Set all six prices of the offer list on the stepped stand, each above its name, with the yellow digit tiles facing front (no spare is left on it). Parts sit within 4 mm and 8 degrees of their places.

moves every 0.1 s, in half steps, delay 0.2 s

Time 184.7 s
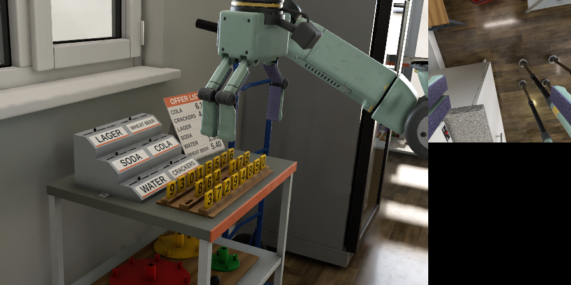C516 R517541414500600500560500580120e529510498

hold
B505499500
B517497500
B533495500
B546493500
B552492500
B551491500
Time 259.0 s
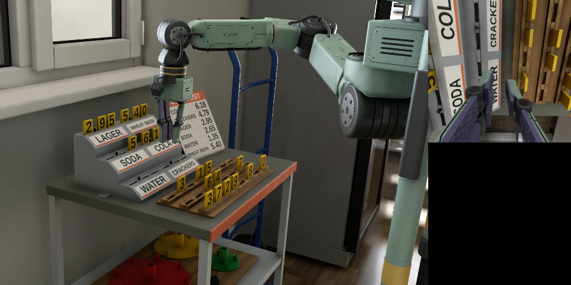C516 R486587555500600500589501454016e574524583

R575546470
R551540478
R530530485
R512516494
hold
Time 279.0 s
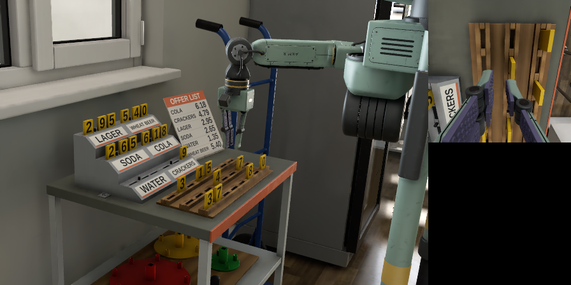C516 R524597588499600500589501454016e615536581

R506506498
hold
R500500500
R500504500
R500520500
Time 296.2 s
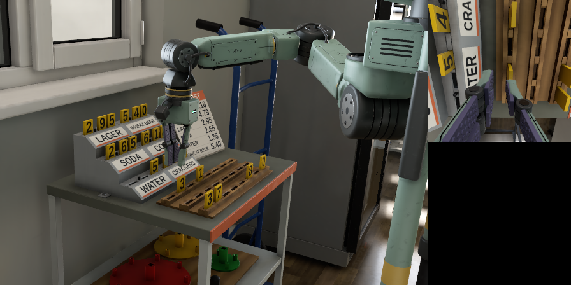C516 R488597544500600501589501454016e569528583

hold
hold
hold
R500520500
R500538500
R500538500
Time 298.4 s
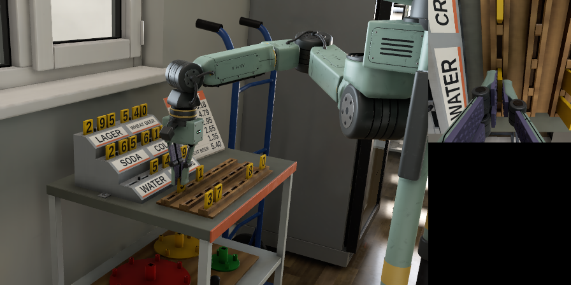C516 R489606542500600500589500454005e569532584

R468442507
R439456518
R421484527
R417512533
R431526532
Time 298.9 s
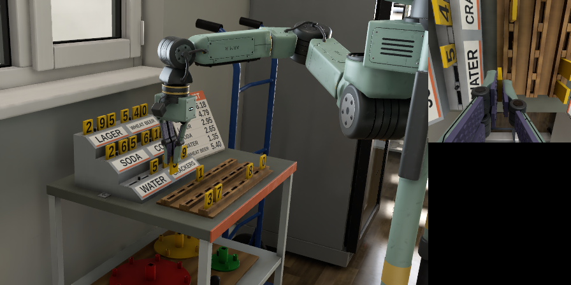C516 R480592545501600499589499454005e560527581

R453526524
R472518513
R490508504
hold
hold
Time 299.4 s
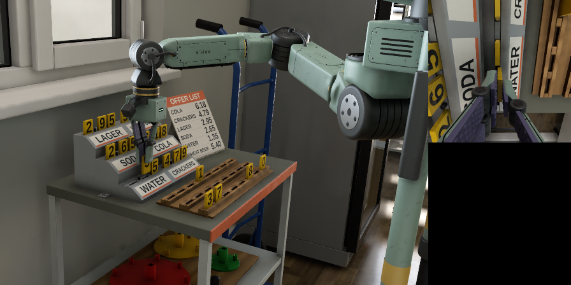C516 R466597551500600500589499454005e551531579

R500506502
R498510504
R498516502
R498520500
R500520500
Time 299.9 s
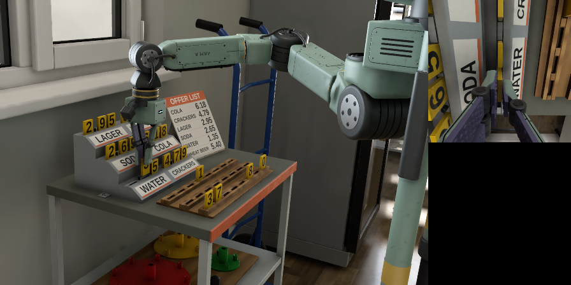C516 R466599551500600500589500454005e551532579

R500520500500500502510
hold
R500502500
hold
R500498500
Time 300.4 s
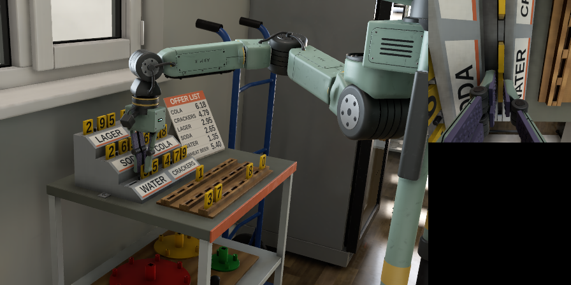C516 R466603551500600500589500454016e551534579

R500484500
R502468502
R508458504
R518456507
R546470515
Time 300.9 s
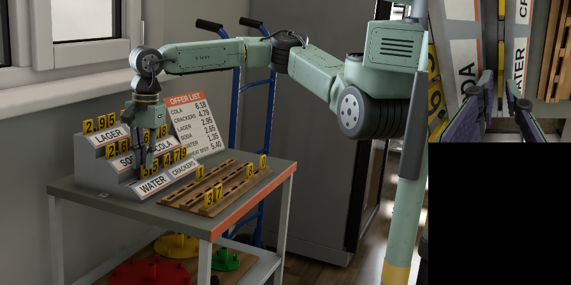C516 R466598551500600500589500454016e553531579

R575486524
R591500531
R595508531
R591516529
R583522527500500498500
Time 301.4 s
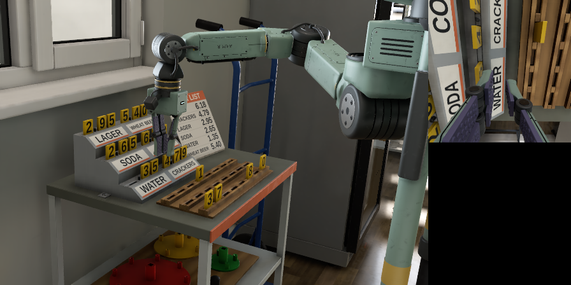C516 R486594558499600500589501454016e573528584

R561526520
R534526511
R514516506
hold
R500500500
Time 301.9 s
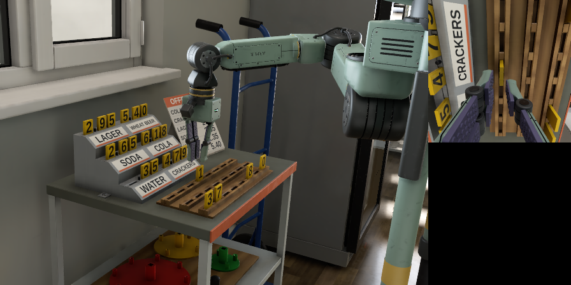C516 R499599562500600500589500454016e587530585

hold
R500504500
R500520500
R500536500
R500536500
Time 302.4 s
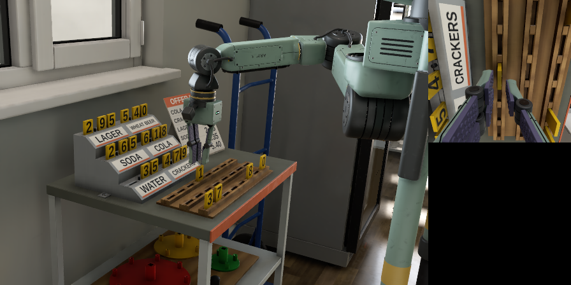C516 R500602563500600500589500454016e587531585

R500526500
R500512500
R500504500
hold
R500500500500500500484
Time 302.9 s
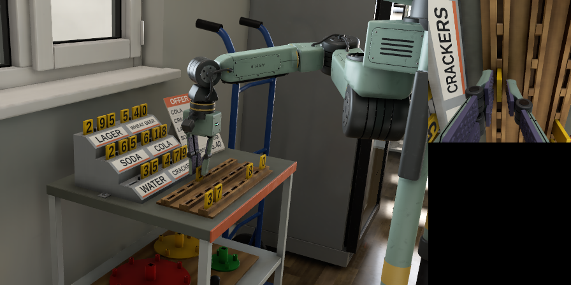C516 R500607563500600500589500454016e586534586

hold
hold
hold
hold
hold
hold
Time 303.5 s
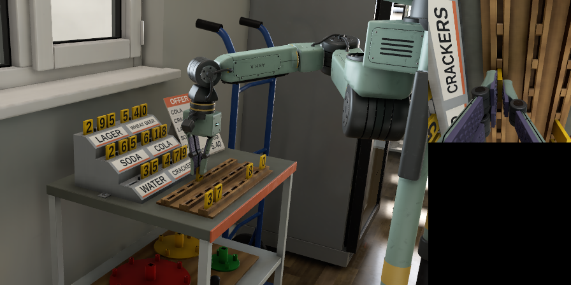C516 R500607563500600500589500454005e586534586

hold
R500490500
R500472500
R500454500
R498440498
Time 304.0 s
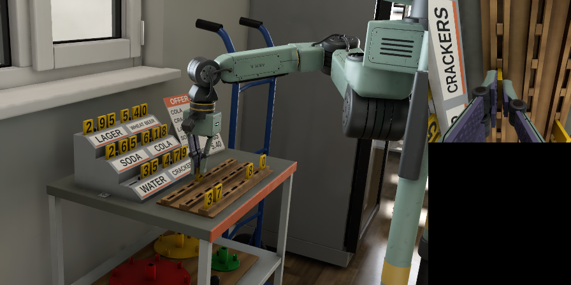C516 R500606563500600500589500454005e587533585

R483442483
R463454457
R440474438
R426486430
R418494431
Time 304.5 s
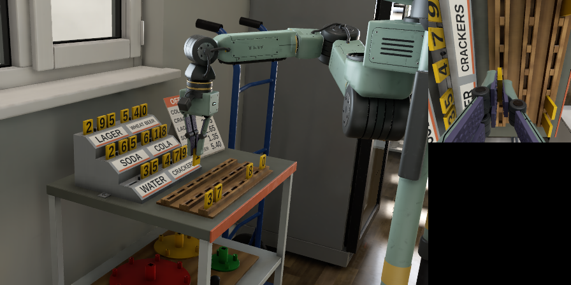C516 R492591555500600500589500454005e578526583

R410502435
R406514449
R407526469
R418530487
R444528504
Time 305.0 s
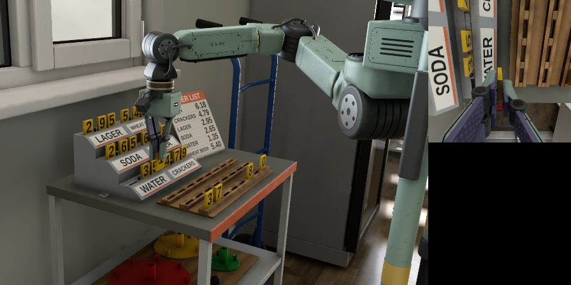C516 R468594539501600500589499454005e549527577

R470518509
R488508506
hold
hold
hold
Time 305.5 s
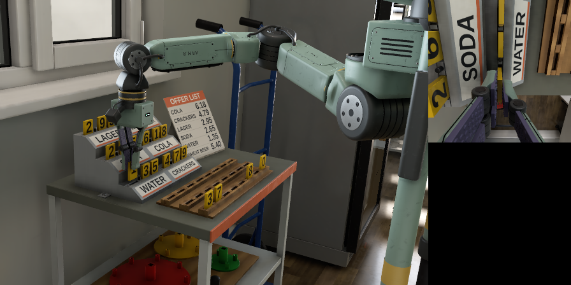C516 R460598540500600500589500454005e543530575

R502504502
R504510500
R502516500
R500520500
R500520500
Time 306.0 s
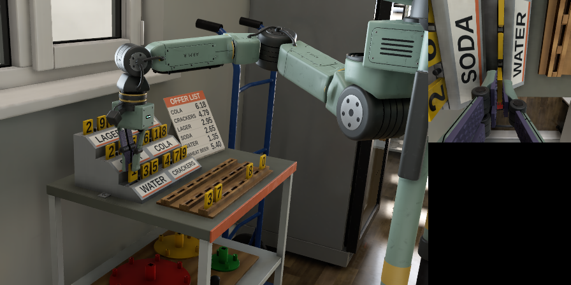C516 R460600540500600500589500454005e543531575

R500518500500500500510
R500510500
hold
hold
R500498500
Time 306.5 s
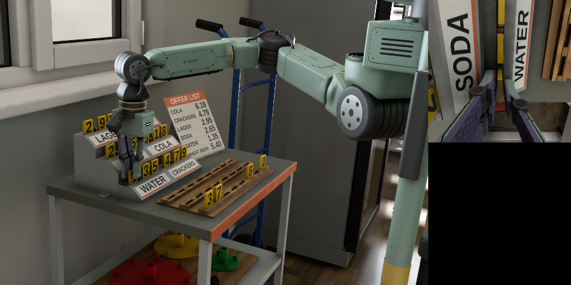C516 R460603540500600500589500454016e543533575

R500486500
R500468500
R502442500
R506424498500500500540
R516412491500500500540
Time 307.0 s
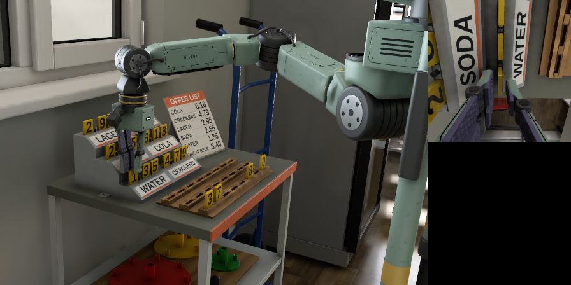C516 R460596540500600500589500454016e544529575

R530412485500500500540
R541418479500500500540
R549422472500500498540
R555430470500500498540
R555442472500500498540e530490507
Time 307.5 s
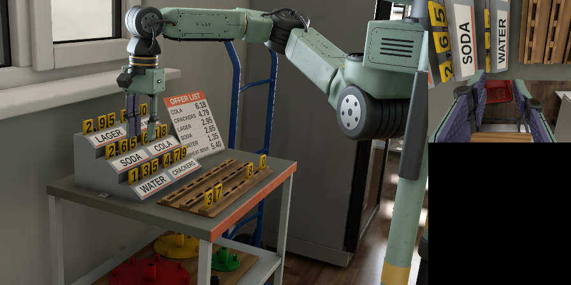C516 R469573535499600500589501454044e551517574

R545458477498500498537e518514513
R530476485e508514510
R514490492
R504498498
hold
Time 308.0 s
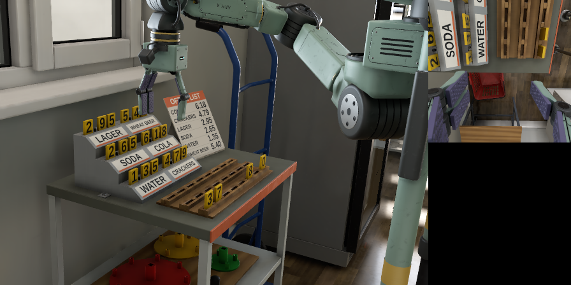C516 R479563530500600500589500454089e556517576

hold
hold
hold
hold
hold
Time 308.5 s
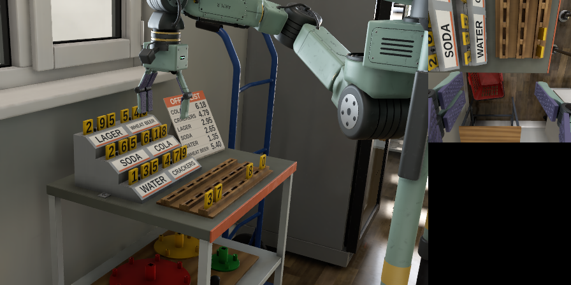C516 R479563530500600500589500454090e556517576

hold
hold
hold
hold
hold
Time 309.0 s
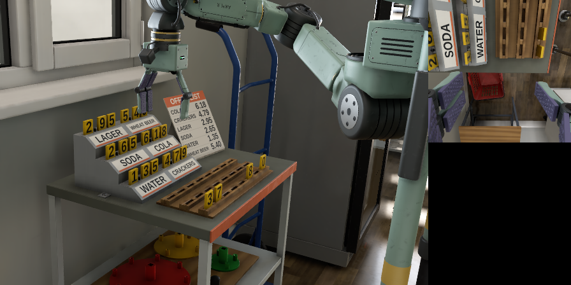C516 R479563530500600500589500454090e556517576

done
